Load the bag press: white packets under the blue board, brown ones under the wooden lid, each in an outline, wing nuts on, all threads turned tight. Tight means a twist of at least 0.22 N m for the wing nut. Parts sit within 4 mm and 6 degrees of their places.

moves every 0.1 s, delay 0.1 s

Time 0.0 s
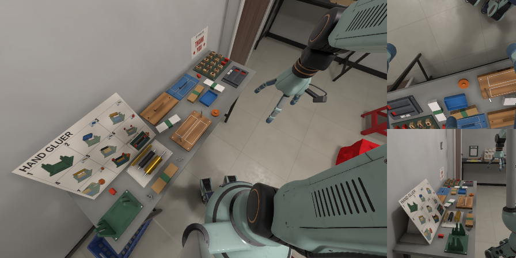C564 R577603329499600501400500491142t500418647i571541647m429541647e551504254

hold
B501499503
B502498511
B504495522
B506493533
B508491543
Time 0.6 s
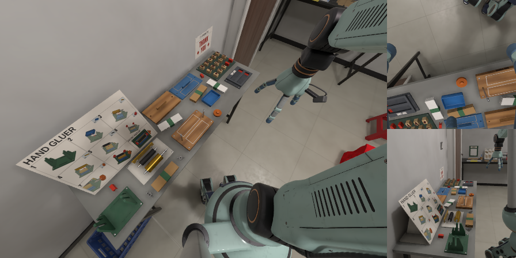C564 R577603329500600501400500491142t500418647i571541647m429541647e551504254

B510489551
B512487560
B513485566
B514484570
B515484574
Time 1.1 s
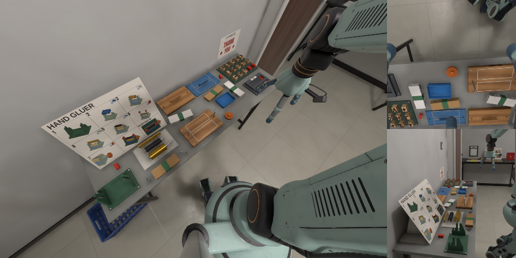C564 R577603329500600501400500491142t500418647i571541647m429541647e550504253

B516484578
B516484579
B515484576
B515484574
B514485571
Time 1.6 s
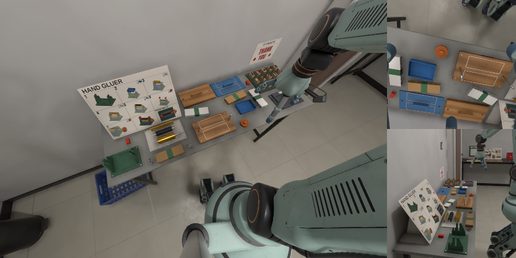C564 R577603329500600500400500491142t500418647i571541647m429541647e550504253

B513486565
B511488556
B510490549
B508492541
B506493530
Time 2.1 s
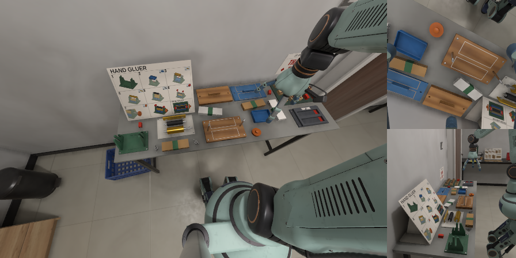C564 R577603329500600501400500491142t500418647i571541647m429541647e550504253

B503495519
B501498509
hold
hold
hold
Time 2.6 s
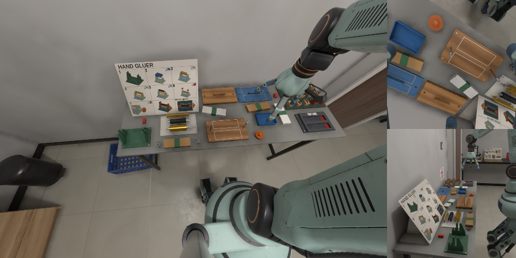C564 R577603329500600501400500491142t500418647i571541647m429541647e551504254

hold
R508505504t500509500i492495500m508495500
R517511509t500512500i490494500m510494500
R527519516t500511500i490495500m510495500
R535524521t500508499i491495499m509495499
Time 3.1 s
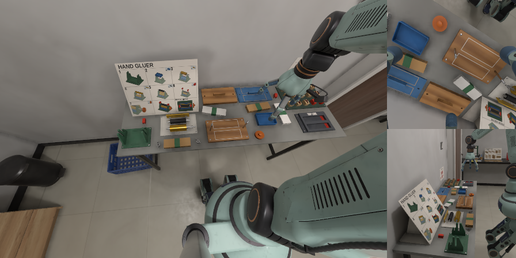C564 R582607332499600501400499491128t500428647i562536647m438536647e552505258

R541528524t500506500i491495500m509495500
R543530525t500505500i491494500m509494500
R544531525500499499500t500506500i490494500m510494500
R545531525t500507500i490494500m510494500
R546531526t500508500i496498500m504498500
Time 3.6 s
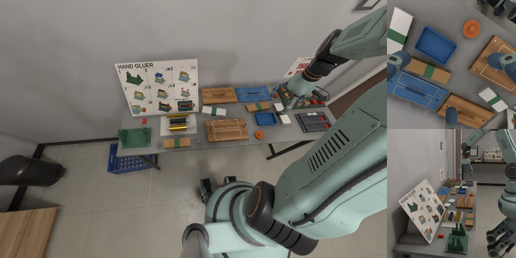C564 R605623345499600500401499490101t500437647i549528647m451528647e565513279

R546532526t500508500i496498500m504498500
R544534525501499499500t500508500i497499500m503499500
R542536524t500499500i496498500m504498500
R534539520t500510500i481489497m519489497
R526542515t500503500i499499500m501499500
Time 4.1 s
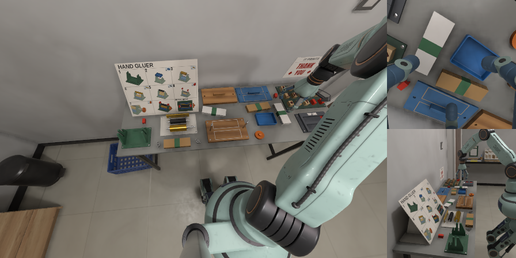C564 R629642358499600500401499489086t500446647i543525647m457525647e583531298

R514536509
R504527503t500499500i509505501
R500514501
R499504500m498501500
hold
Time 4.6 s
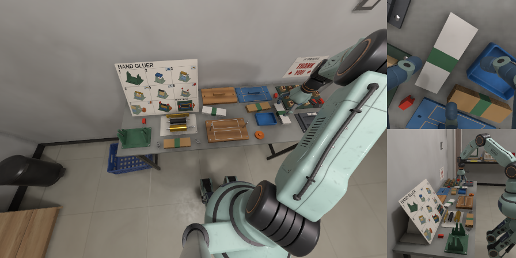C564 R634656361500600500401500489082t500450647i542524647m458524647e590543305

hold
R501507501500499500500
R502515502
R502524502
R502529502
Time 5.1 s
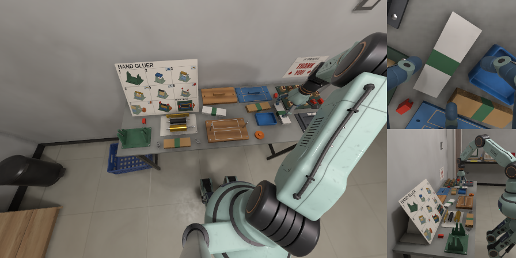C564 R635661362500600500401500488083t500450647i543525647m458524647e591545306

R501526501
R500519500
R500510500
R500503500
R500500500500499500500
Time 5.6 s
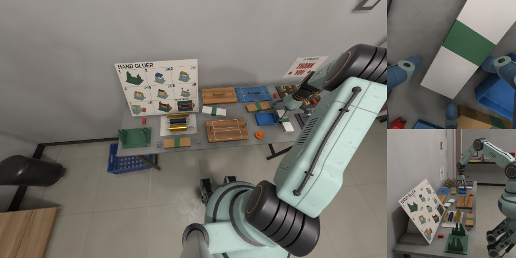C564 R635671362500600500401500488083t500450647i543525647m457524647e594553309

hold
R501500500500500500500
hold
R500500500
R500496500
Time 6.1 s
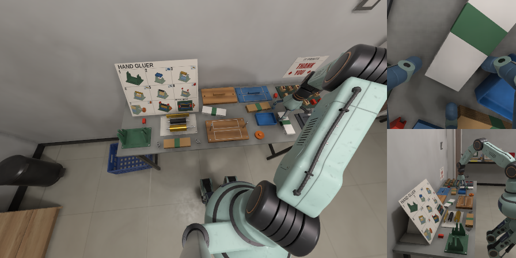C564 R635671362500600500401500487083t500450647i543525647m457524647e594553310

R500490500
R500482500
R500475500
R500474499
R500479500
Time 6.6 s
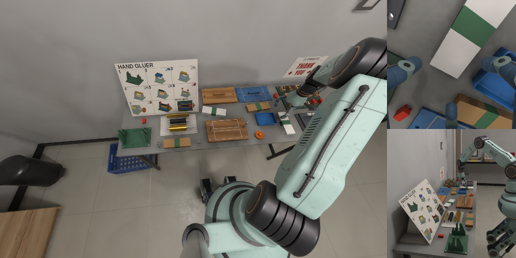C564 R635662362500600500401500487083t500450647i543525647m457524647e592548307

R500487500
hold
R500499500
hold
hold
R500500492
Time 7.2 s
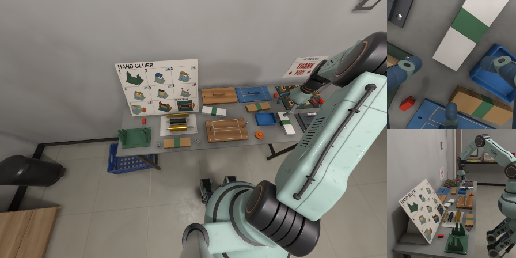C564 R635657362500600500401500487083t500450647i543525647m457524647e591545306

R500500481500501500500
R501501471500502500500
R502505465500502500500
R502517470
R501529480500501500500
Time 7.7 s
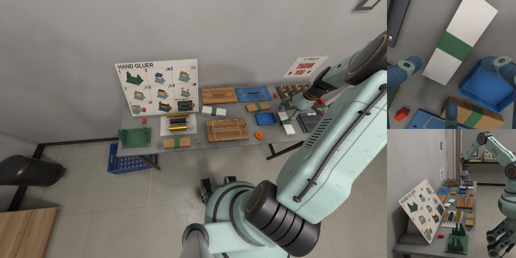C564 R636658351500600500401500490083t500450647i543525647m457524647e591539301

R500530492
R500524498
R500512500
hold
R500500500
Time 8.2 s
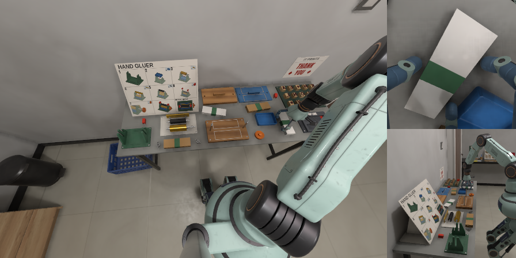C564 R636671345500600500400500491083t500450647i543525647m457524647e595544303

hold
Rt500510500i494496500m506496500
hold
Rt500510500i494496500m506497500
Rt500509500
Rt500510499i495498500m504498500
